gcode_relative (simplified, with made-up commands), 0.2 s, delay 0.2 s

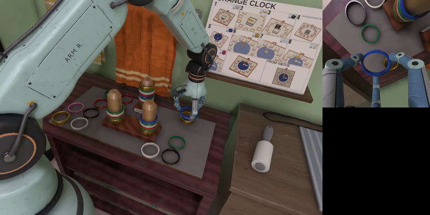R 482 -253 907, 1 0 -100, 90 43 0, 68, tips 0 -43 146, 36 20 146, -36 21 146. Base. Camera -165 -337 1411, 75 24 -62, 36 -93 8

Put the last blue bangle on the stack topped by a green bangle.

G91 G1 X-9.9 Y43.8 Z18.8 A0.3 B0.0 C0.7 S53.3
